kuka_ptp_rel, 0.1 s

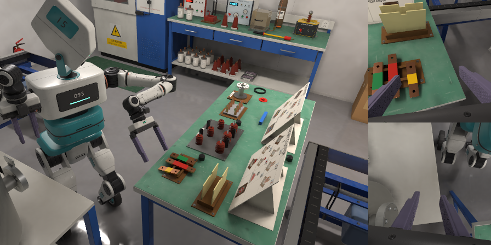R joints 6 132 27 122 -37 91 -139, 278 -277 269, 0 0 -100, 0 100 0, 44. L joints 88 43 -86 124 -132 86 94, 534 145 114, 69 0 -73, 15 -98 14, 128. Torso joints 267. Base. Camera 1273 -476 938, -56 61 -56, 71 71 6

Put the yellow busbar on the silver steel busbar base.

R: PTP_REL {A1 0.06, A2 0.16, A3 0.20, A4 -0.47, A5 0.27, A6 0.42, A7 -0.17}
L: PTP_REL {A1 2.33, A2 -0.15, A3 -3.03, A4 -0.03, A5 -0.39, A6 -0.10, A7 1.13}
SET_torso({t1 -2.9})
